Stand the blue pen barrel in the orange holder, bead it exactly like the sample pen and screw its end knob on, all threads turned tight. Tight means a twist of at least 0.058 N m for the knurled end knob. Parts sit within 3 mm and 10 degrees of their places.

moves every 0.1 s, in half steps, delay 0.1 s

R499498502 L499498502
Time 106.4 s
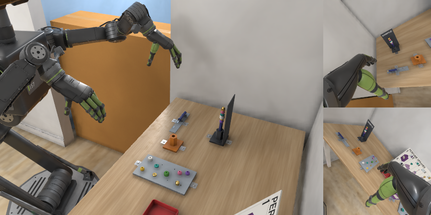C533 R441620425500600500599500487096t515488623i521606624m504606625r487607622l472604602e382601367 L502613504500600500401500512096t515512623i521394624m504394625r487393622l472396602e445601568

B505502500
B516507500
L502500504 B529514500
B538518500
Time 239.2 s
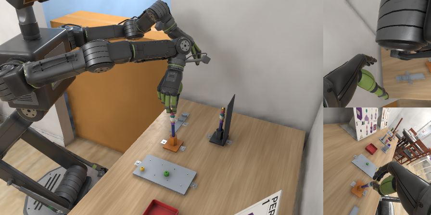C533 R512637457500600499469499405008t515538623i523559625m506562625r490541561l479540555e450582451 L522613512500600500401500512096t515512623i521394624m504394625r487393622l472396602e465601575

R499500497500410500500t499502500m500498500r499501498l500501499e481464414
R498498496500398500500t499503499i500499500r500501499
R499496494502392501500t499503499m500497499
R498496496502388501500t500505498i500498499m500496498r500501499l500500499
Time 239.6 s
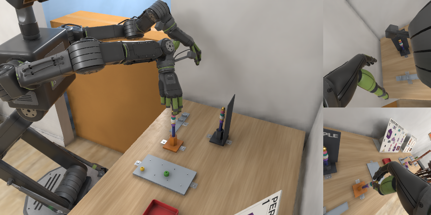C533 R513637457500600499533499406007t515538624i523559625m507562625r490542559l478541554e446575433 L522613511500600500401500512096t515512623i521394624m504394625r487393622l472396602e465601575

R498498496502386501500t500506498r500501498l500500498
R497498498500388500500t500507497i500498499m499496498l500501498
R497496498500392500500t499507497m499495498r500501498
R498498499500398500500t499507498
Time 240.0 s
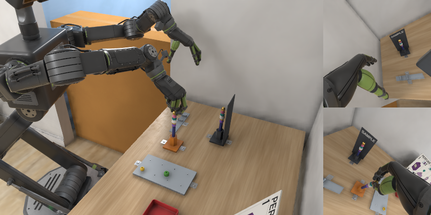C533 R513637456500600500592500461005t516539623i523557624m506562625r490543558l478541552e438574411 L522613511500600500401500512096t515512623i521394624m504394625r487393622l472396602e465601575

R498502499503408499500t498505498l500500499
R498506499503416499500
R498508499500430500500
R498508499500458500500
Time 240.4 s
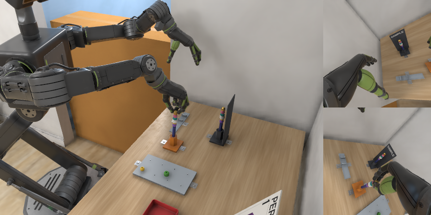C533 R512637456501600500595499530004t517540623i523556624m506562625r490543556l478542551e432582399 L522613511500600500401500512096t515512623i521394624m504394625r487393622l472396602e465601574

R497508501502494501500e502504501
R496506499502536501500t497502500i500501501m501496499r500500499
R496502499500566500500t496501500
R494500501500582500500t496500500i500502501m500497499r500499501l501500501e516470533
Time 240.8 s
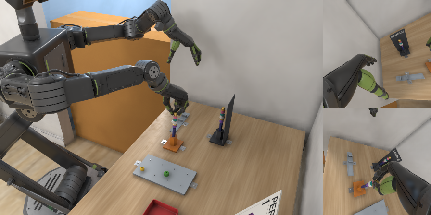C533 R512639456500600501593499536004t516540623i523556624m506562625r490543556l478542551e432583398 L522613511500600500401500512096t515512623i521394624m504394625r487393622l472396602e465601574

R496500499500592500500t498503499i500501500
R496500499500600500500t500505498i500499499
R497500501500608500500t501507498m500496499r499500499
R499498502500614500500t501507497m500495498l500500499
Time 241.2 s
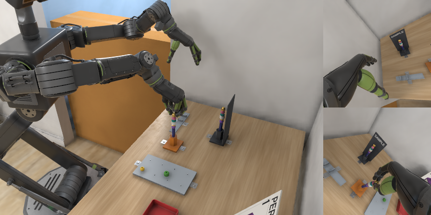C533 R512639456500600501596500472006t514538623i523557624m506562625r490542557l478542552e436577407 L522613511500600500401500512096t515512623i521394624m504394625r487393622l472396602e465601574

R498498503500616500500t500507498i499499500m500494498r500501499
R495500504500614500500
R495500504498614499500
R495500504498608499500i500499500m500493497
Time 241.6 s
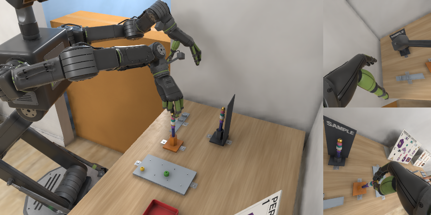C533 R512639456500600501542500409004t515540623i523556624m506562625r490543556l478542551e446577427 L522613511500600500401500512096t515512623i521394624m504394625r487393622l472396602e465601574

R495500504500592500500
R497498501501578498500
R497500498501564498500
R497500498500536500500
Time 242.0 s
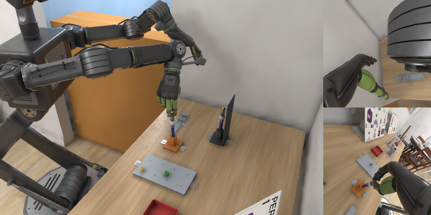C533 R512640457501600500473500404004t515539623i523555624m507562625r490543556l478542551e451585446 L522613511500600500401500512096t515512623i521394624m504394625r487393622l472396602e465601575

hold
R497498498
Rt500505498i500501500m499494498
R497494498t500501500i501502501m499496499l500500501e498496506
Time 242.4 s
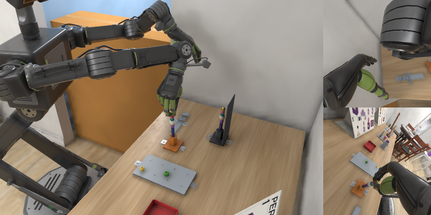C533 R512640457500600499458500409004t515539623i523555624m507562625r490543556l478542551e452589451 L522613511500600500401500512096t515512623i521394624m504394625r487393622l472396602e465601575

R497484498r500499501e497488512
R497476498r500499502l501499502e497486512
R496482499t499503499m500497499
Rt501502500i500499500m500499500r500499502l501499502
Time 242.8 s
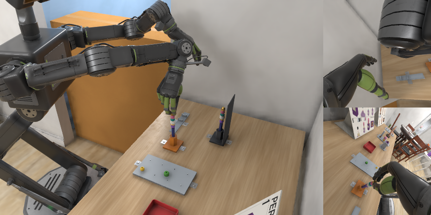C533 R512637456500600500458500409004t515539623i524557625m506559625r490542557l478541552e451586452 L522613511500600500401500512096t515512623i521394624m504394625r487393622l472396602e465601575

Rt500497501i500500501m500501501r500499503l500499503
Rt501498501i500501500r500498507l500499507
Rt500498501i500499500m500498501r500499507l500499506
Rt500501500m500499500r500499504
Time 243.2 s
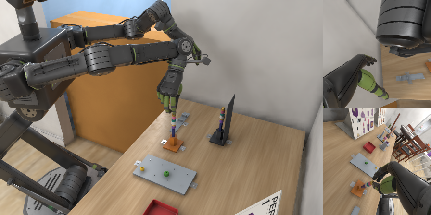C533 R512637457500600500458500409004t515539624i524557626m506559625r490541561l478540556e451586452 L522613511500600500401500512096t515512623i521394624m504394625r487393622l472396602e465601575

R497498498500496500500t500506498i499496499m500497498r500500499l500500499
R498502496500472500500t500499500i500499500m500498500r500500501l501500500e499490466
R498502496500442500500e496480432
R499502494500424500500l500500501
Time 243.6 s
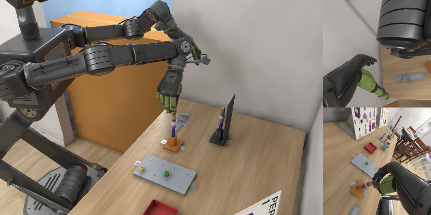C533 R512637457500600499466499406000t515541623i523555625m506556624r490540565l479539559e451585449 L522613512500600500401500512096t515512623i521394624m504394625r487393622l472396602e465601575

R499500494500410500500
R499498494499398502500
R498496496499392502500e469480401
R499496497502390501500
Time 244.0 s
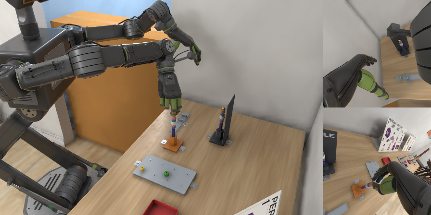C533 R512638456500600499531499405003t515538624i524555625m506556626r490540566l478539560e447577431 L522613511500600500401500512096t515512623i521394624m504394625r487393622l472396602e465601575

R499496497502390501500
R498498496502390501500
R497498498502392501500
R497498498502394501500
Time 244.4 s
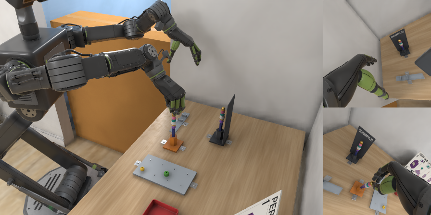C533 R512637455500600500591500458003t515538624i524555625m506556626r490540566l478539560e438577410 L522613511500600500401500512096t515512623i521394624m504394625r487393622l472396602e465601575

R498502499500404500500
R498506499501414498500
R500506500503426499500
R500506500503454499500
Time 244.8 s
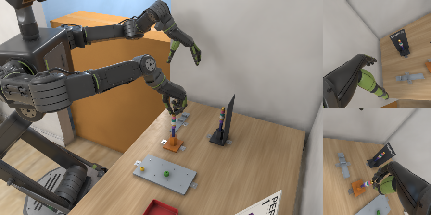C533 R512638455500600499596500528003t515538624i524555625m506556626r490540566l478539560e432585397 L522613511500600500401500512096t515512623i521394624m504394625r487393622l472396602e465601575

R498506499500490500500
R496504502500534500500e502476511
R495502504500566500500
R497502505499584502500e516454540
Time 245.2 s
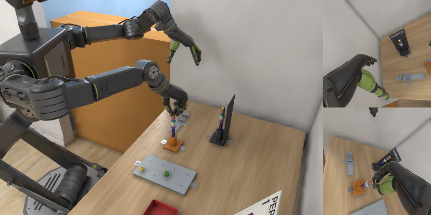C533 R512639455501600500593499537003t515537624i524555625m506556626r490540566l478539560e432586396 L522613511500600500401500512096t515512623i521394624m504394625r487393622l472396602e465601575

R498502503500594500500
R498502503500602500500t501501501
R498502503500608500500e542474587
R498502503498614499500
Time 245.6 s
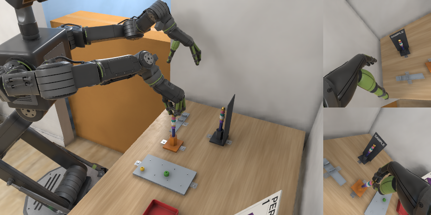C533 R512639456500600501596500472004t514537624i524556625m506556626r490540566l478539560e436578406 L522613511500600500401500512096t515512623i521394624m504394625r487393622l472396602e465601574

R497502505497616501500
R497502505497616501500t501502499
R495504504498616499500t502502499
R495504504498610499500
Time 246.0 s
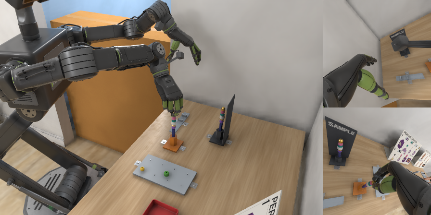C533 R512639456501600500543500410004t514537625i524556625m506556626r490540566l478539560e446577427 L522613511500600500401500512096t515512623i521394624m504394625r487393622l472396602e465601574

R495502504500594500500
R496502502500580500500m501500499
R496502499500566500500
R496502499500538500500
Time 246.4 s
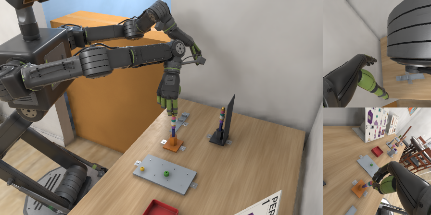C533 R512639457501600499474499403004t515537625i524556625m506556626r490540566l478539560e451585446 L522613511500600500401500512096t515512623i521394624m504394625r487393622l472396602e465601574

hold
Rm500499500
Rm499499500
R496502499502492501500t502494499i500507501m500507500
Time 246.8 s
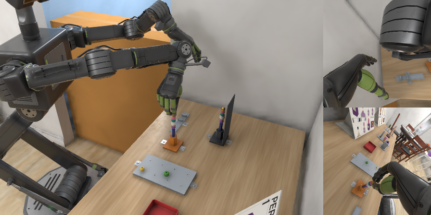C533 R512639457501600499458499409004t515537625i524556625m507557625r490540566l478539560e452589451 L522613511500600500401500512096t515512623i521394624m504394625r487393622l472396602e465601574

R494498501502464501500t502493499i500509501m500508500
R494494501499438502500t501492499i499509500m500509500e492472434
R494490498499424502500t499496500i500503499m500503500
R497492498502410501500i500500499m499500500
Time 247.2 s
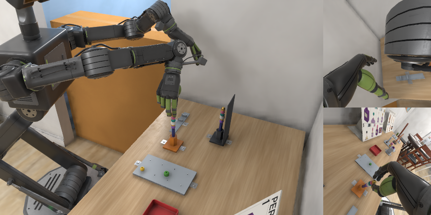C533 R511639457501600499481499402018t517531624i524564626m507564625r490540566l478539560e451585443 L522613512500600500401500512096t515512623i521394624m504394625r487393622l472396602e465601574

R498494496502394501500t499500501i500498500m500498500e474472404
R499496494501388503500
R499496494501386503500i500499500
R498502496502386501500
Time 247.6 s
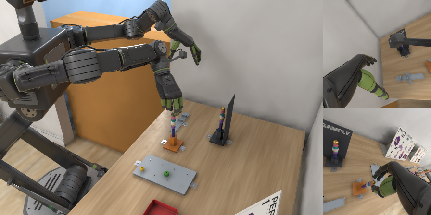C533 R511638456500600500553500415019t516530624i523564626m506563625r490540566l478539560e445579424 L522613511500600500401500512096t515512623i521394624m504394625r487393622l472396602e465601575

R498506496502386501500
R497508498500390500500
R497506498501396498500
R497506498503406499500
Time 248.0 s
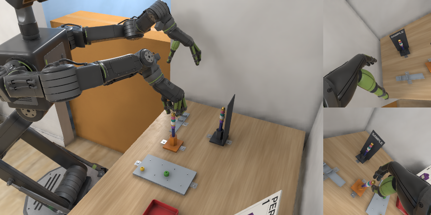C533 R511639456500600499599500483018t515530625i524563625m507563625r490540566l478539560e436582404 L522613511500600500401500512096t515512623i521394624m504394625r487393622l472396602e465601575

R499506497502414501500
R500506500502426501500
R500502500501456498500
R499500502501484498500
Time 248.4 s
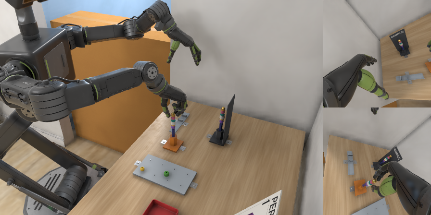C533 R511641455500600500589500546018t515530625i524563625m507563625r490540566l478539560e432589396 L522613511500600500401500512096t515512623i521394624m504394625r487393622l472396602e465601575

hold
R497498501
Rt500505500i500495500m500496500
hold
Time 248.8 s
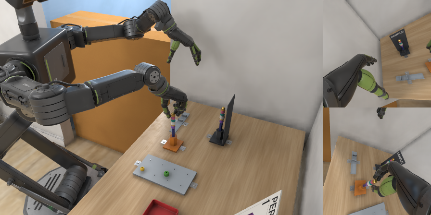C533 R511641455501600501585499552018t515530625i524563625m507563625r490540566l478539560e432591395 L522613511500600500401500512096t515512623i521394624m504394625r487393622l472396602e465601575

Rt500505500i500495500m500496500
Rt499505500i500495500m500495500
Rt499500500i500499500
Rm500495500
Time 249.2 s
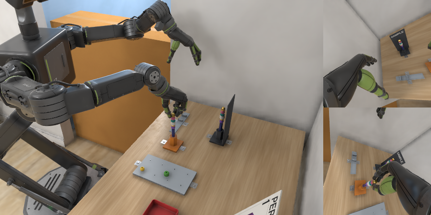C533 R511641455501600501586499552009t515535625i524558626m507558625r490540566l478539560e432591395 L522613511500600500401500512096t515512623i521394624m504394625r487393622l472396602e465601575

Rt501506498i499496499m500499499r500500499
Rt502515496i499493498m499496498r500500497l501500498
Rt502516495i499493498
Rt502516495i498492497m499495497r500500497l501500497
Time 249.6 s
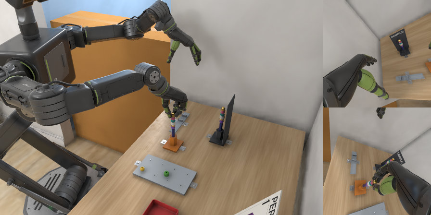C533 R511641455501600501586499552006t515535625i524557626m507556625r490540565l479539559e432591395 L522613511500600500401500512096t515512623i521394624m504394625r487393622l472396602e465601575

Rt502515495i498491497m500494497r500500497
Rt502515494i498490496l501500497
Rt502516494r500500497
Ri497489496r500500497l500500498
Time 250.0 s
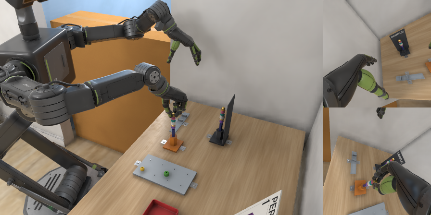C533 R511641455501600501586499552004t515537624i524557626m506555624r491540562l479539556e432591395 L522613511500600500401500512096t515512623i521394624m504394625r487393622l472396602e465601575

Rl500500498
Rt502517494m499494497r499501497l500500498
Rl500501498
Ri498488496
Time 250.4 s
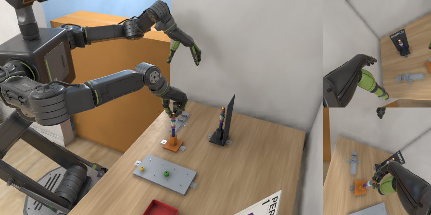C533 R511641455501600501586499552004t515537624i524557626m506555624r491540559l479539553e432591395 L522613511500600500401500512096t515512623i521394624m504394625r487393622l472396602e465601575

Rt503518493i498488495m500493497r500501499l500501499
R499498502l500501499
Ri497488495r500501499
hold
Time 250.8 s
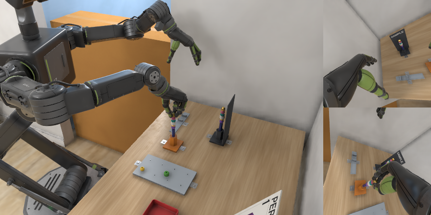C533 R511641455501600501586499552003t514538624i525556625m506555624r490541557l478541552e432591395 L522613511500600500401500512096t515512623i521394624m504394625r487393622l472396602e465601575

Rt503519493r500501499l500501499
Ri496488495r500502499
Rt503520492i496487495m500493497
R498498503500520500500
R498498503499552502500
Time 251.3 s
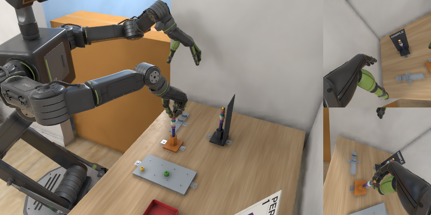C533 R512641455501600501586499550003t514538624i524557626m506555624r490543556l478542551e432591395 L522613511500600500401500512096t515512623i521394624m504394625r487393622l472396602e465601575

R498500503499574502500
R498500503500588500500
R499500502500596500500
R499500502500598500500
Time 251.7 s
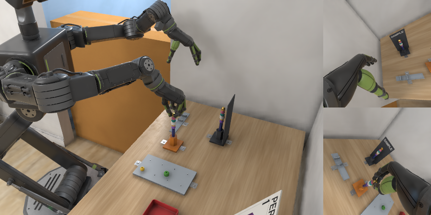C533 R511641456500600501600500496003t514538624i524557626m506555625r490543556l478542551e434585399 L522613511500600500401500512096t515512623i521394624m504394625r487393622l472396602e465601574

R498498503498600499500
R498500503498600499500
R497500505500600500500
R495500507500600500500
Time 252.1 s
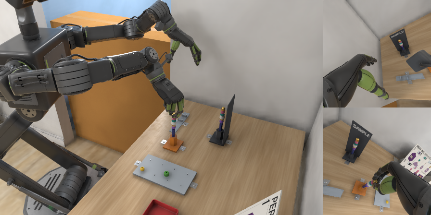C533 R512641456501600500572499430003t514538624i524557626m506555625r490543556l478542551e442581414 L522613511500600500401500512096t515512623i521394624m504394625r487393622l472396602e465601574

R495502507499600502500
R497502505500598500500
R495502504500596500500
R496502502502586501500
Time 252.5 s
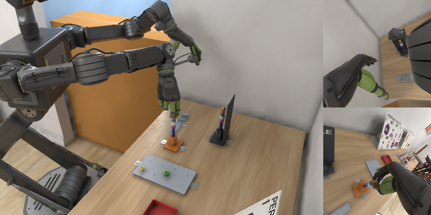C533 R512641457502600499507499400003t514538624i524557626m506555625r490543556l478542551e450584433 L522613511500600500401500512096t515512623i521394624m504394625r487393622l472396602e465601574

R497502501502576501500e509528589
R496502499502560501500e502518582
R496500502503532499500
R497500501
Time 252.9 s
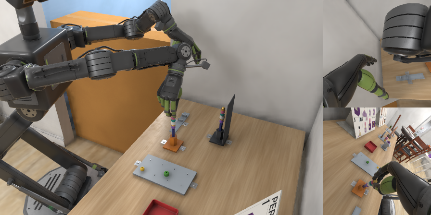C533 R512641457500600499457499410003t514538624i524557626m506555625r490543556l478542551e452589451 L522613511500600500401500512096t515512623i521394624m504394625r487393622l472396602e465601575

Ri497485494
hold
R496500499500500500500
Rt502512496i498491497m500496498
Rt500502500i500499500m500499500
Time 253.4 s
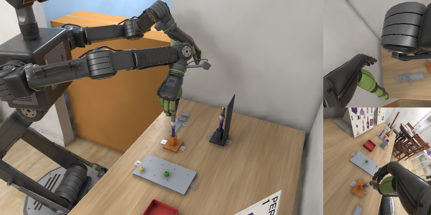C533 R512641457500600499456499410003t514538624i524557626m506555625r490543556l478542551e452590453 L522613511500600500401500512096t515512623i521394624m504394625r487393622l472396602e465601575

Rt500498500i500502500m500502500
Rt500496500i500504500m500504500
Rt500494499i500506499m500507500r500499501l500499501
Rt501494499i499505499m500508500r500499502
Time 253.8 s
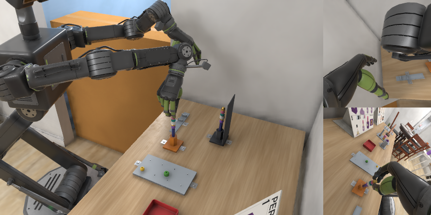C533 R512642457500600499456499410009t514534624i524560626m506558625r490543556l478542551e452590453 L522613511500600500401500512096t515512623i521394624m504394625r487393622l472396602e465601575

Rt501496500m500505500r500498506l501498505
Ri500501500r500499504l501499504
Rt500500501m501500501r500498507l501499506
Ri500499500l500499504
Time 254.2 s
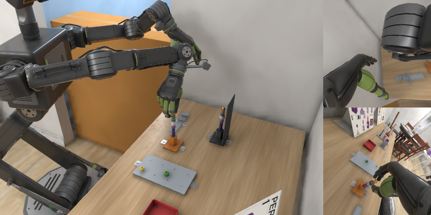C533 R512642457500600499456499410019t515529624i523564625m506564625r490541561l479540555e452590453 L522613511500600500401500512096t515512623i521394624m504394625r487393622l472396602e465601575

Ri500499500r500499504l500499504
hold
Rr500500501
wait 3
R495498497
hold
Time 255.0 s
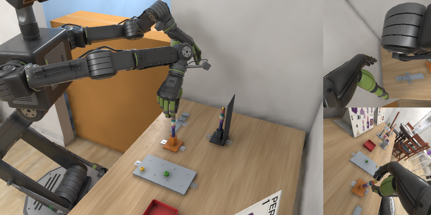C533 R512641457500600499456499410018t515530625i524563625m507564626r490540566l478539560e452590453 L522613511500600500401500512096t515512623i521394624m504394625r487393622l472396602e465601575

R497498498
hold
R497500498500498500500
R495500497500476500500
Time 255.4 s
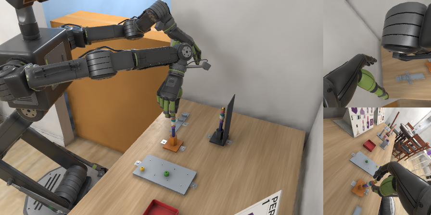C533 R512642457500600499456499410018t515530625i524563625m507564626r490540566l478539560e452590452 L522613511500600500401500512096t515512623i521394624m504394625r487393622l472396602e465601575

R495498497500448500500e497478437
R494494498500432500500
R497496498500418500500e486474422
R498496496499400502500
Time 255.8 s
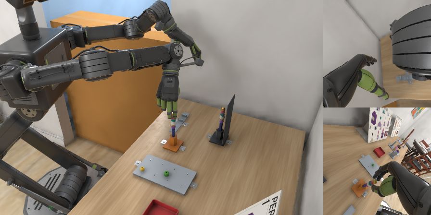C533 R511641457501600499495499400018t515530625i524563625m507564626r490540566l478539560e451585441 L522613511500600500401500512096t515512623i521394624m504394625r487393622l472396602e465601575

R498496496501390503500
R498496496502386501500
R499496494502386501500
R498498496502386501500
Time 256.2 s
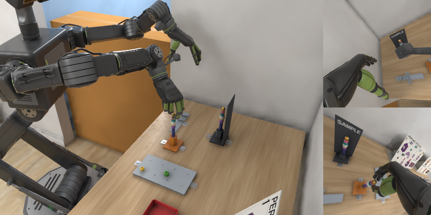C533 R511641456500600500569500428018t515530625i524563625m507564626r490540566l478539560e444579421 L522613511500600500401500512096t515512623i521394624m504394625r487393622l472396602e465601574

R497498498502388501500
R497498498500394500500
R498498496500402500500
R498500499502412501500
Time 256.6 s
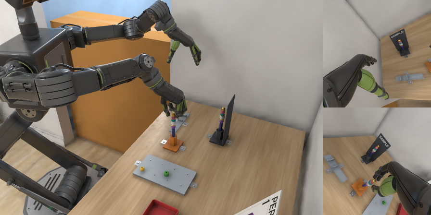C533 R511641455500600499600500500018t515530625i524563625m507564626r490540566l478539560e435582402 L522613511500600500401500512096t515512623i521394624m504394625r487393622l472396602e465601574

R500498500503420499500
R500498500503436499500
R498498499501466498500
hold
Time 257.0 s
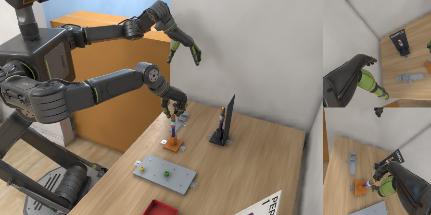C533 R511641455500600500586499551018t515530625i524563625m507564626r490540566l478539560e432589395 L522613511500600500401500512096t515512623i521394624m504394625r487393622l472396602e465601574

hold
hold
hold
R500500500
R501500503
